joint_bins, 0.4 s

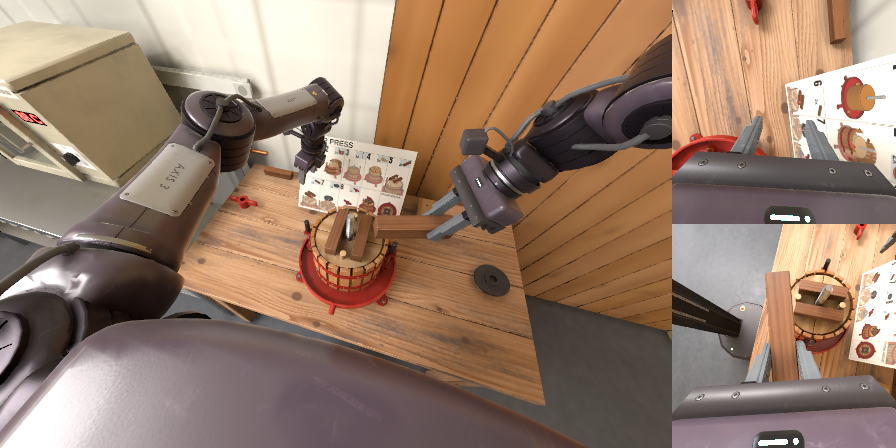R joints 113 50 -93 116 -71 36 -120, 401 -79 1139, -14 45 -88, 96 29 0, 31. L joints 93 14 -119 37 -77 10 13, 660 287 939, 5 25 -97, 98 -21 0, 56. Torso joints 771. Base. Camera 127 20 1471, 55 17 -82, 29 -96 0

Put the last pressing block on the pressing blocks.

128 128 128 128 128 128 128 0 124 174 133 152 134 129 164 131 128 128 128 128
